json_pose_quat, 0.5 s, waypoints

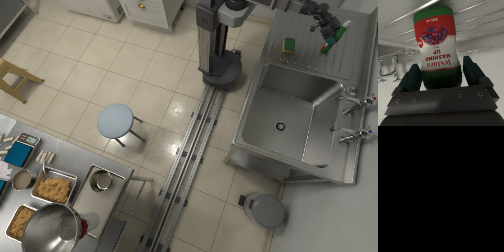R 705 38 1004, 81 0 -59, 0 100 0, 88. Base. Camera 540 -1136 1997, -24 21 -95, 82 57 -8
{"arm": {"position": [0.705, 0.038, 1.004], "rotation": [0.455, 0.000, 0.891, -0.002], "gripper": 0.088}, "base": [0.000, 0.000, 0.000]}

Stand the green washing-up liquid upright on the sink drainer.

{"arm": {"position": [0.700, 0.037, 1.003], "rotation": [0.454, 0.000, 0.891, -0.002], "gripper": 0.094}}
